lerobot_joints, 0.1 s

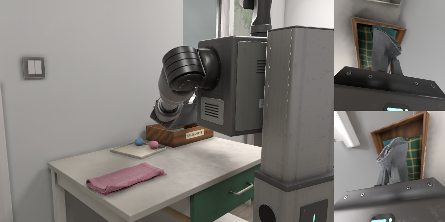R joints 49 -9 3 83 9 -97 -114, 742 -181 196, 55 18 -81, -77 -26 -58, 11. L joints 57 -11 -48 75 26 -103 -53, 687 -17 195, 57 10 -81, 78 26 58, 10. Torso joints 702. Base. Camera -632 640 410, 89 -42 -15, -42 -91 0
{"right_j1.pos": 49.2, "right_j2.pos": -8.9, "right_j3.pos": 2.8, "right_j4.pos": 82.5, "right_j5.pos": 8.8, "right_j6.pos": -97.3, "right_j7.pos": -114.4, "right_grip.pos": 10, "left_j1.pos": 57.0, "left_j2.pos": -10.7, "left_j3.pos": -47.9, "left_j4.pos": 74.8, "left_j5.pos": 26.4, "left_j6.pos": -102.6, "left_j7.pos": -53.3, "left_grip.pos": 9, "t1.pos": 701.5, "forward.pos": 0.0, "left.pos": 0.0, "turn_left.pos": 0.0}

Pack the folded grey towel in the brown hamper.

{"right_j1.pos": 49.7, "right_j2.pos": -8.7, "right_j3.pos": 2.2, "right_j4.pos": 77.8, "right_j5.pos": 8.5, "right_j6.pos": -95.3, "right_j7.pos": -113.6, "right_grip.pos": 6, "left_j1.pos": 55.4, "left_j2.pos": -11.7, "left_j3.pos": -44.6, "left_j4.pos": 71.6, "left_j5.pos": 25.5, "left_j6.pos": -100.0, "left_j7.pos": -54.9, "left_grip.pos": 5, "t1.pos": 701.6, "forward.pos": 0.0, "left.pos": 0.0, "turn_left.pos": 0.0}
